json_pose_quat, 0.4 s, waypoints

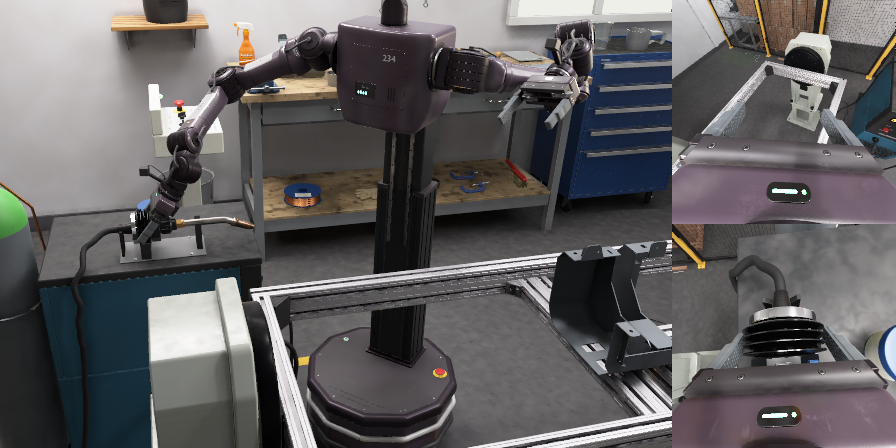R 565 -480 27, 44 -44 -79, -70 -71 0, 110. L 335 459 445, 84 -22 -50, -34 -92 -17, 110. Camera 1751 819 887, -78 -45 -44, -51 86 2
{"right": {"position": [0.565, -0.480, 0.027], "rotation": [0.125, 0.874, -0.360, 0.302], "gripper": 0.110}, "left": {"position": [0.335, 0.459, 0.445], "rotation": [0.013, 0.843, -0.196, 0.501], "gripper": 0.110}}

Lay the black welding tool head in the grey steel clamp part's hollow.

{"right": {"position": [0.566, -0.480, 0.027], "gripper": 0.064}, "left": {"position": [0.335, 0.459, 0.444]}}
